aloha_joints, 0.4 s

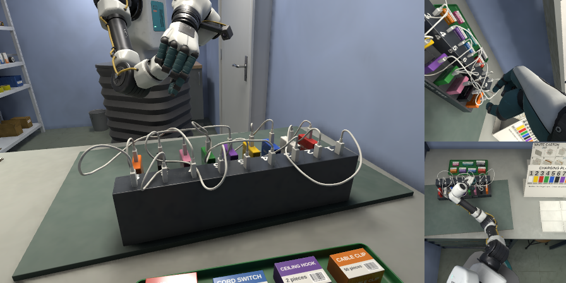R joints 28 27 98 -22 -108 24, 438 -506 249, -28 -33 -90, 62 -78 9, 14, tips 15 26 124, 15 67 125, 7 44 74, -10 40 66, -21 40 59. Torso joints 423. Base. Camera 724 -953 347, -38 84 -39, 92 40 -2
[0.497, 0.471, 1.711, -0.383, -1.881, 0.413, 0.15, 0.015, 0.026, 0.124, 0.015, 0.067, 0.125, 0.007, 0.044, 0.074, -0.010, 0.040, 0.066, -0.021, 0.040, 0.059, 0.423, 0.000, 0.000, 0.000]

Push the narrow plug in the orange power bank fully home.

[0.343, 0.783, 1.728, 0.052, -1.827, 0.612, 0.03, 0.016, 0.037, 0.122, 0.017, 0.057, 0.123, 0.006, 0.044, 0.071, -0.010, 0.041, 0.063, -0.021, 0.039, 0.057, 0.423, 0.000, 0.000, 0.000]
